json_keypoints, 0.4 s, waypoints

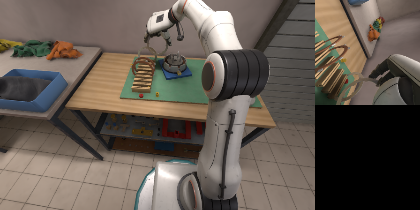R 780 234 957, 56 2 -83, 4 100 6, 90, tips 21 -9 177, 21 140 178, 9 64 89, -14 61 80, -31 59 72. Base. Head 5 52. Camera 17 164 1313, 62 6 -78, 9 -100 0
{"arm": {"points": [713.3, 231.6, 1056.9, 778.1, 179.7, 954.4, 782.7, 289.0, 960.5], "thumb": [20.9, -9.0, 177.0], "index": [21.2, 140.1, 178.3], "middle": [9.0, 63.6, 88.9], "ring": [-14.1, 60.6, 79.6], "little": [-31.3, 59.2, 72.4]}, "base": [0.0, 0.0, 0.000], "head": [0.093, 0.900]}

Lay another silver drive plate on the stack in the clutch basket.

{"arm": {"points": [750.7, 180.5, 1073.7, 766.4, 153.9, 948.5, 797.9, 240.1, 969.6], "thumb": [21.9, 5.3, 180.3], "index": [21.2, 124.2, 180.6], "middle": [8.9, 63.6, 88.8], "ring": [-14.3, 61.0, 79.5], "little": [-30.7, 59.1, 72.3]}}
